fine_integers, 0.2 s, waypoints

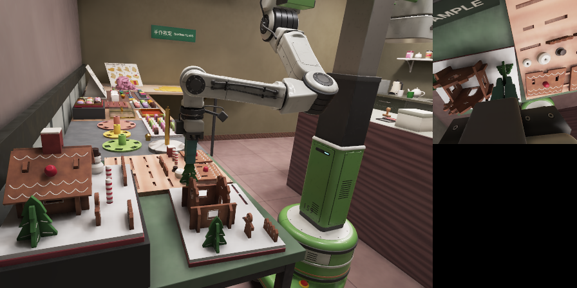R 704 192 117, 0 0 -100, -9 -100 0, 7. Base. Camera 927 888 404, -38 -87 -31, -92 38 7
70379,19224,11747,-31384,1397,-45,688,0,0,0

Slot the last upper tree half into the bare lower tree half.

70380,19246,10747,-31364,1566,-38,791,5,-30,4
